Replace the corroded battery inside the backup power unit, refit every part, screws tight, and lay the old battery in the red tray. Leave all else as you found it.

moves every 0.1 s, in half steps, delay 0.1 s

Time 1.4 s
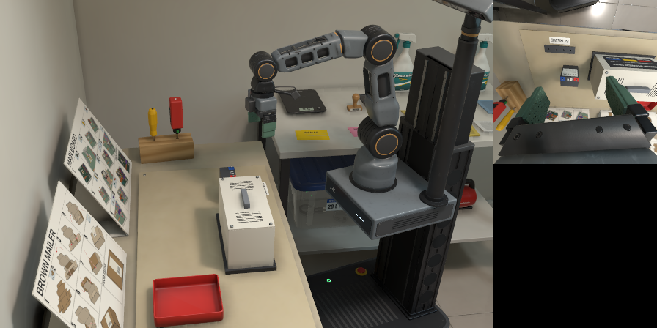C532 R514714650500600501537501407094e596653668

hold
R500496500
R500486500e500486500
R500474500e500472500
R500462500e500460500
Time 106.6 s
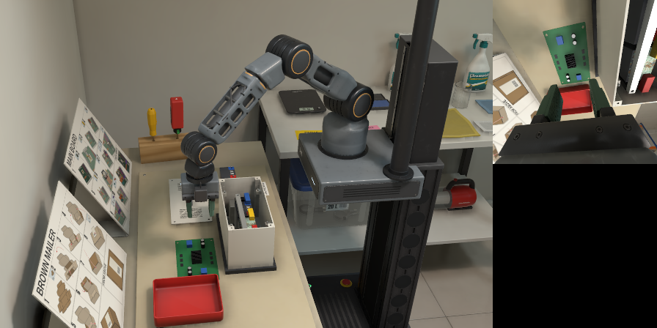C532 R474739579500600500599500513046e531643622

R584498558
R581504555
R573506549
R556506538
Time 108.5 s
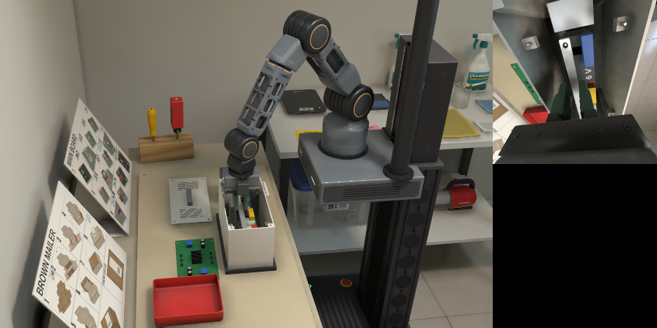C532 R499749596500600500599500514016e541631629

R500514500
R500504500
hold
R501500501500500500484
hold
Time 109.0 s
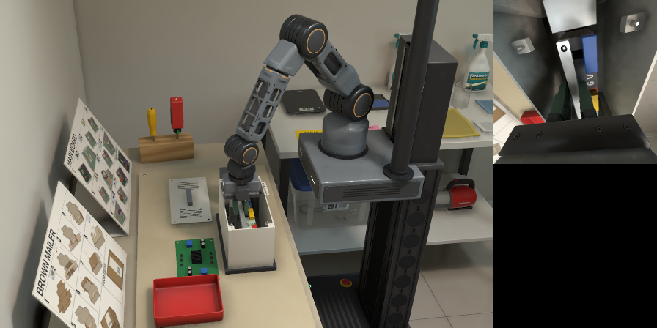C532 R499752596500600500599500514016e539633627

hold
hold
hold
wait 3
R500488500
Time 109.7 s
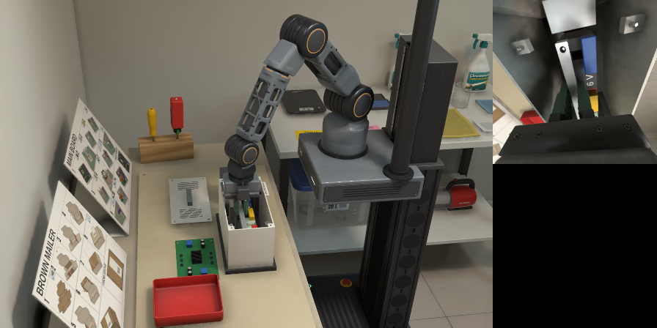C532 R500752596500600500599500514012e539633627

R500474500
R500450500
R503434497
R510434485
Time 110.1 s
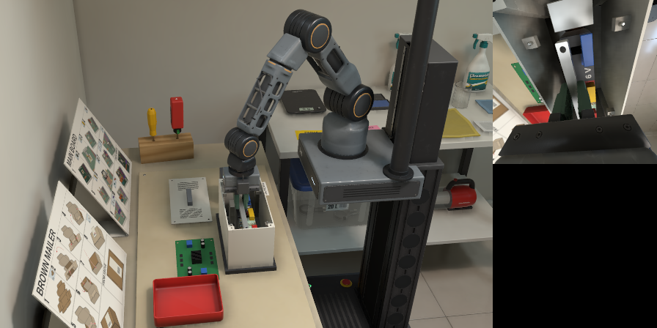C532 R500743596500600500599500514012e544629630

R520452469499500499500
R533474443
R546490424
R555498413
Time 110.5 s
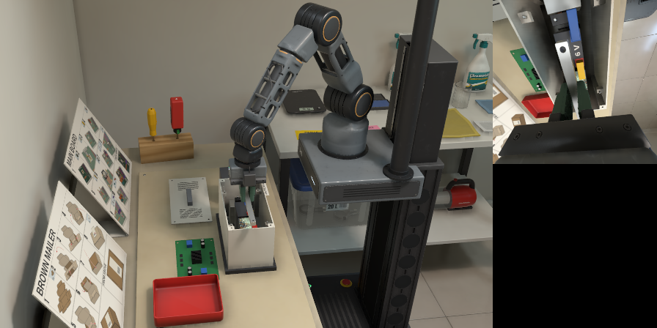C532 R505736588500600500599500513012e548626630

R558500408
R559500403
R559500403
R561500405
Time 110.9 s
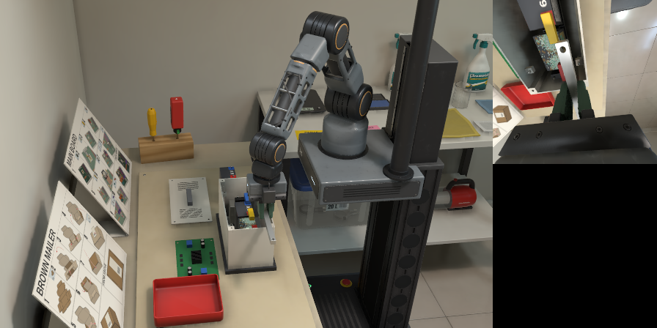C532 R518736566500600500599500514012e554630619

R559502406
R554514415
R544530427
R530558451
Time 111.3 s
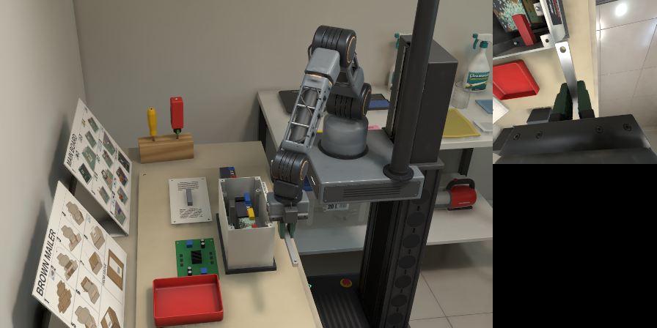C532 R528738550500600500599500514012e557634611

R517584469
R507602487
R500610497
R499606501
